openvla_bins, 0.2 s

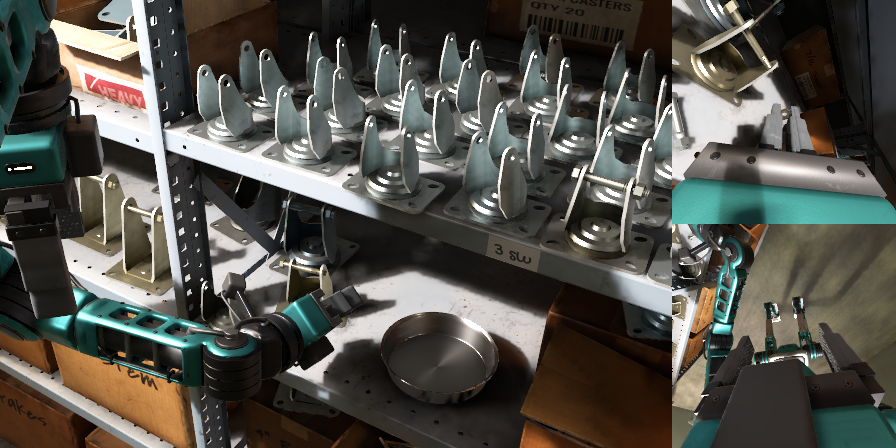R -217 28 571, -1 84 55, 23 53 -82, 94. L 13 102 951, 61 -26 75, 57 -53 -63, 12. Camera 684, 1 -84 -55

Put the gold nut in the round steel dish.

128 128 128 128 128 128 255 140 130 123 147 139 173 21
